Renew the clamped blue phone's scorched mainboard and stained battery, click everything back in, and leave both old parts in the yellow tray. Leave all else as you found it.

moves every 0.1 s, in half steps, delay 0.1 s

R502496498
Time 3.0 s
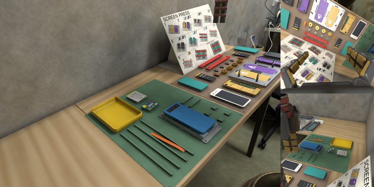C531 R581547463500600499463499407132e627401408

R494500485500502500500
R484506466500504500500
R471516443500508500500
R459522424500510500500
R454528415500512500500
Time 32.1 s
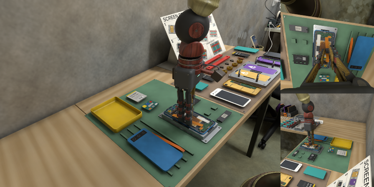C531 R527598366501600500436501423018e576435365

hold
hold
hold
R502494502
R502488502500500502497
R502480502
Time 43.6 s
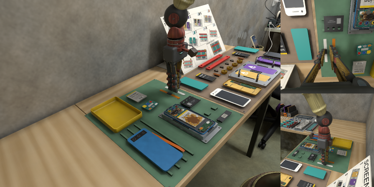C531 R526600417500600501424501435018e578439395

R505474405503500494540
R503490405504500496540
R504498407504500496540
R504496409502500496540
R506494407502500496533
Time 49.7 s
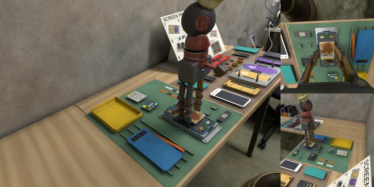C531 R530595368500600500424500435055e579432367

R454486519
R427482530
R410486536
R402488539
R402490539
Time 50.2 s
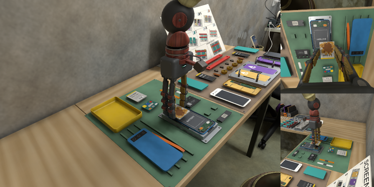C531 R513593375500600499424500435055e573438372

R404490539
R404490539
R402494539
R402498539
R402502539
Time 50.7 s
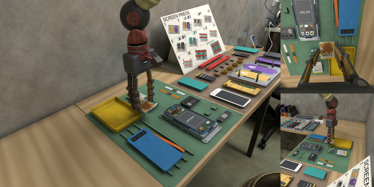C531 R487592385501600499424500435055e563452377

R404502537
R411504534
R423506531
R442508525
R462506516
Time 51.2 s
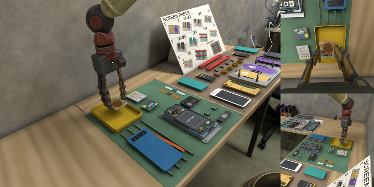C531 R463594394501600499424500435055e554475381

R483502508
hold
R504494502
hold
hold
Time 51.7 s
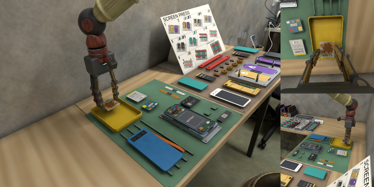C531 R459595395500600500424499435055e553478381

hold
R504504498500498500500
R506514495
R506522495502498500500
R506522499
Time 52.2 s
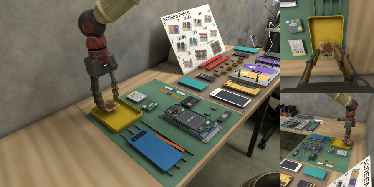C531 R459598394500600500425500434055e553481381

R506518501
R504512502
R504506502
R504504500498500500510
R504500500498500500507
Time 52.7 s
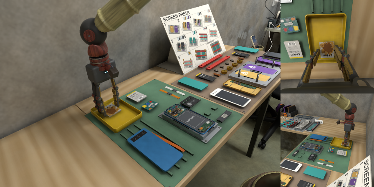C531 R459603394500600500425500434055e553485381

R504498502500500500500
hold
hold
hold
hold
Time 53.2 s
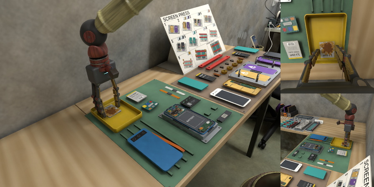C531 R459603394500600500425500434062e553485381

hold
R506482499
R506470499
R504460502
R508462501500500500504
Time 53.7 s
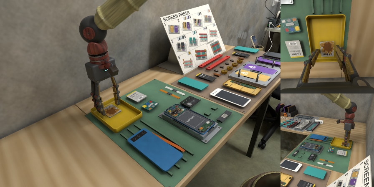C531 R459599394500600500425500434062e553481381

R524468497
R547476493
R575482489
R593482485
R601486485
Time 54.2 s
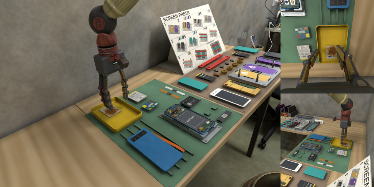C531 R473594392500600500425500434066e559462380

R599490485
R599496485500502498500
R599498485
R599500485
R597502485
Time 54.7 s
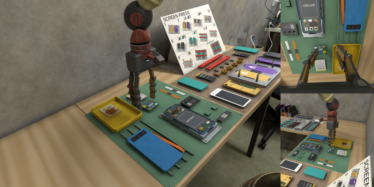C531 R498593388499600500424500435066e569444378

R591506486
R581508487
R561510491
R542510495
R522506498
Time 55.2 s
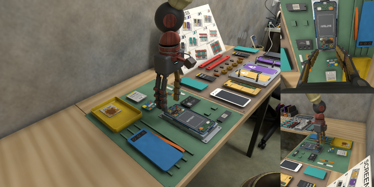C531 R517596385500600500424500435066e574438377

hold
hold
hold
R502502502498502500500
R502508500
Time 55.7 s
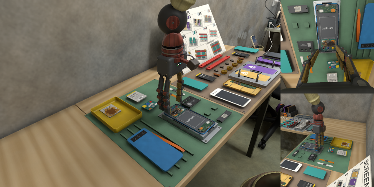C531 R517597385500600500424500435066e574439377

R502508502500500500500
R502504502
R504500502
R506498501
R506496503
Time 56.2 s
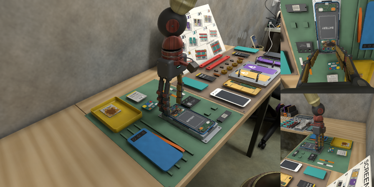C531 R518599385500600500424500435067e574440377

R507496505
hold
hold
R504498502
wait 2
R504496502
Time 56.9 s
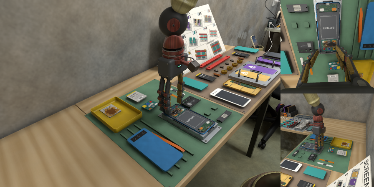C531 R518598385500600500424500435067e574439378

hold
R504494502
hold
R502494502
hold
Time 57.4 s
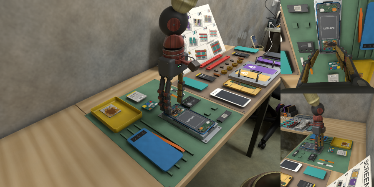C531 R518598385500600500424500435067e574439378

R500494498
R497494494
R496490496
R498486498500504500460
R500486498500520500460
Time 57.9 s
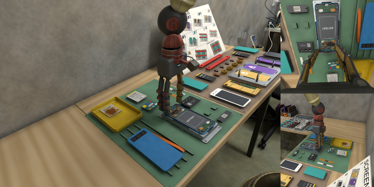C531 R517597385500600500423500436066e574439377

R499490494500540500460
R495492493500556500500
R493494489500564500460
R495496489502568500464
R497496488502568500500
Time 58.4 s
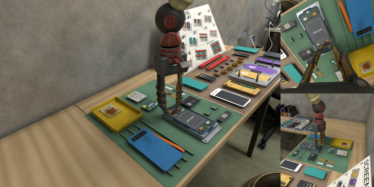C531 R515596382501600501402501480039e574438375

R495496491502568500500
R495496489500570500500
R495498489500570500500
R493496489502568500500
R495498491502564500500
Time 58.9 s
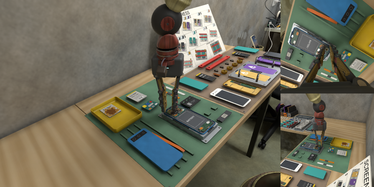C531 R513596379502600501409502541020e573440373

R497500490502560502500
R499500494502554502500
R500498496502546502500
R500498500500528500500
hold
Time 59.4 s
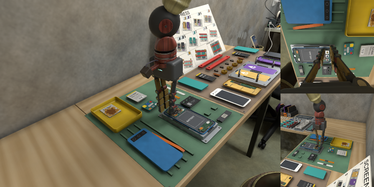C531 R512596377503600502435500576020e572441371

hold
hold
R502502500
R502508500
R502508502
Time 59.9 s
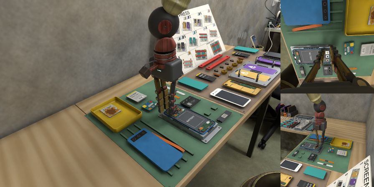C531 R512598377503600502435501576020e571442372

R502504502
hold
hold
R504500500500500500492
hold
hold
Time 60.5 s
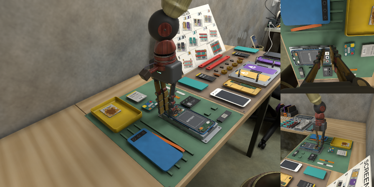C531 R512598377503600502435500576020e571442372

hold
hold
R504498502
hold
R504494502
R504490502
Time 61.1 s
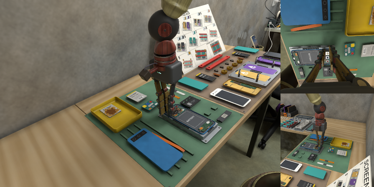C531 R512598377503600502435500576014e571442372

R502486502
R502482502
hold
R502492500
R502496500
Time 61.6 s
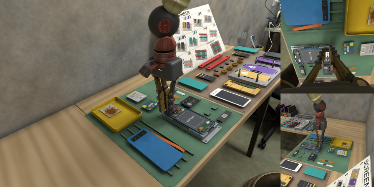C531 R512596377503600502435500576014e572441372

hold
R503496506
R505494528
R506490556498500502500
R508492586498500504500
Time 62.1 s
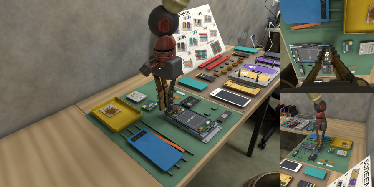C531 R513596383503600502435500576014e573440375

R512500603498500504500
R512526591498500502500
R508546568498500502500
R504542534
R501522510
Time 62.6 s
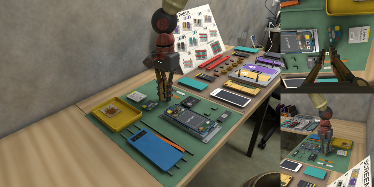C531 R514603402500600499435501576014e572446388

R502506500
R506504499500498500504
hold
hold
hold
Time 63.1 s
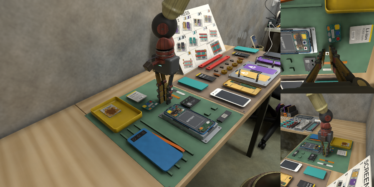C531 R514604402500600500435500576017e571447388

hold
hold
R504490500
R504480498500498500540
R503456492500480502540
R504442483500460500540
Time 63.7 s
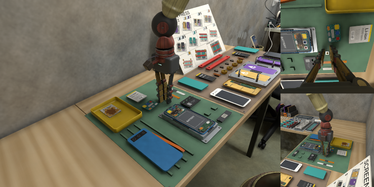C531 R514602402500600500433500574018e573444387

R505454475500444500540
R509482469500436500540
R508498465500432500540
R506498465500430500536
R508496465500432500500
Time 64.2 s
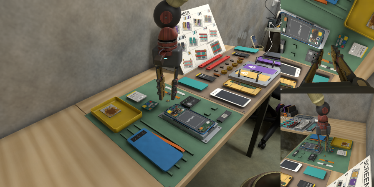C531 R515595394500600500404500529038e575439382

R508496465500432500500
R508496467500432500500
R508496467500432500500
R507496469500436500500
R507496473500440500500
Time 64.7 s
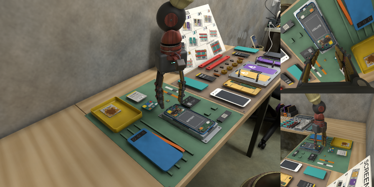C531 R517595385500600500405500467062e575438377

R506500479500446500500
R504502485500456500500
R503502494500474498500
hold
R502496502
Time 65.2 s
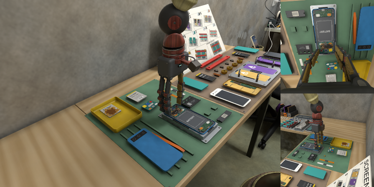C531 R517596381500600500424501435062e575438374

hold
hold
hold
R502504502
R504510500
R504510500
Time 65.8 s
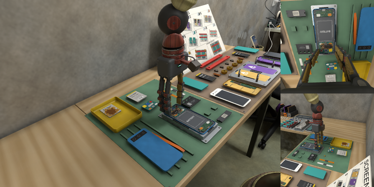C531 R517597381501600500424501435062e574439375

hold
R502498500
R500498498
hold
R500496498
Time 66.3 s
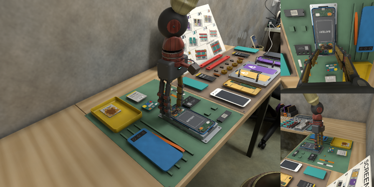C531 R517598381501600500424501435062e574440374

R500496498
hold
hold
hold
R500494500
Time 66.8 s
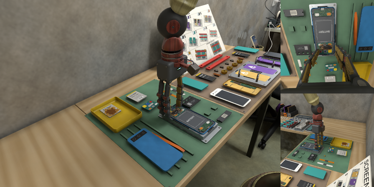C531 R517598380501600500424501435062e573440374

R500492500498500502500
hold
hold
R502496502
R506494503
